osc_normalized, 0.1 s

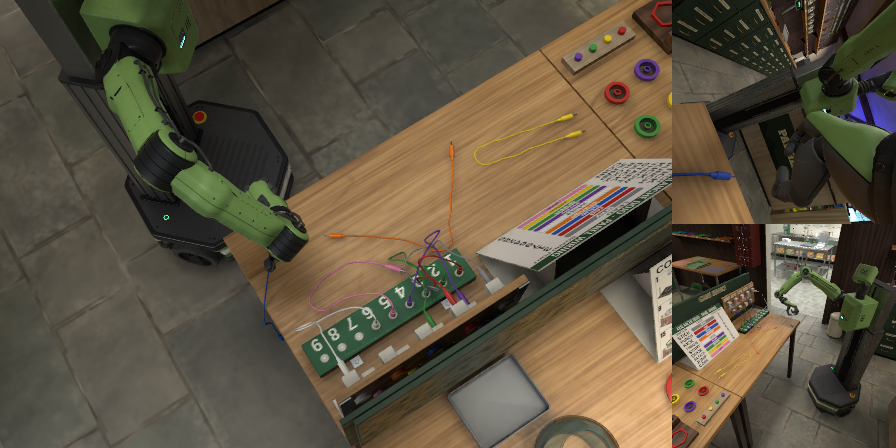R 401 -306 934, 5 57 -82, -90 39 21, 9, tips 17 30 106, 18 64 108, 6 43 74, -10 40 66. Base. Camera 786 -914 2512, -14 34 -93, 97 23 -6

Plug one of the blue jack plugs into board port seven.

[0.000, 0.000, -0.065, 0.000, 0.000, 0.000, 0.81, 0.000, 0.000, 0.000, 0.000, 0.000, 0.000, 0.000, 0.000, 0.000, 0.000, 0.000, 0.000, 0.000, 0.000, 0.000]
